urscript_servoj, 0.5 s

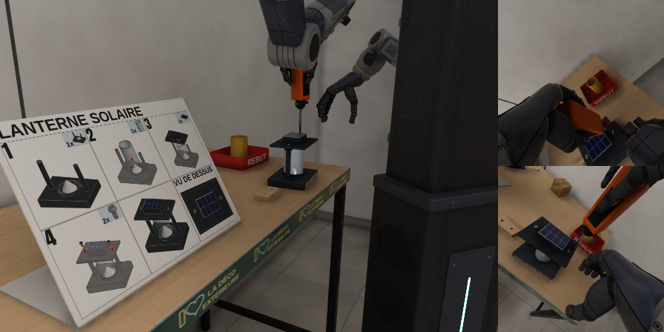R joints 13 18 2 88 32 -89 -59, 492 -211 179, -1 0 -100, 67 74 -1, 66, tips 15 6 124, 21 87 125, 4 87 125, -13 88 122, -28 90 109. L joints -43 52 -8 57 -31 -101 73, 533 -106 287, 0 -1 -100, -84 -55 0, 35, tips 4 -21 123, 23 -69 125, 5 -73 126, -12 -65 122, -28 -67 109. Torso joints 806. Base. Camera -513 434 352, 91 -33 -26, -34 -94 0
servoj([0.2355, 0.3222, 0.0394, 1.5344, 0.5574, -1.5492, -1.0340]) # right
rq_move(79) # right
set_thumb([0.015, 0.006, 0.124]) # right
set_index([0.021, 0.087, 0.125]) # right
set_middle([0.004, 0.087, 0.125]) # right
set_ring([-0.013, 0.088, 0.122]) # right
set_little([-0.028, 0.090, 0.109]) # right
servoj([-0.7443, 0.9149, -0.1367, 1.0033, -0.5382, -1.7621, 1.2729]) # left
rq_move(162) # left
set_thumb([0.004, -0.021, 0.123]) # left
set_index([0.023, -0.069, 0.125]) # left
set_middle([0.005, -0.073, 0.126]) # left
set_ring([-0.012, -0.065, 0.122]) # left
set_little([-0.028, -0.067, 0.109]) # left
set_torso([0.806])
set_base([0.000, 0.000, 0.0000])

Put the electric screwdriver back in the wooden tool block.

servoj([0.2358, 0.3226, 0.0397, 1.5313, 0.5578, -1.5473, -1.0356]) # right
rq_move(78) # right
set_ring([-0.012, 0.088, 0.122]) # right
servoj([-0.7533, 0.9360, -0.1306, 0.9753, -0.5482, -1.7822, 1.3079]) # left
rq_move(200) # left
set_thumb([0.015, -0.052, 0.114]) # left
set_index([0.022, -0.052, 0.119]) # left
set_middle([0.004, -0.059, 0.122]) # left
set_ring([-0.012, -0.065, 0.121]) # left
set_little([-0.027, -0.067, 0.109]) # left
set_base([0.000, 0.000, -0.0002])
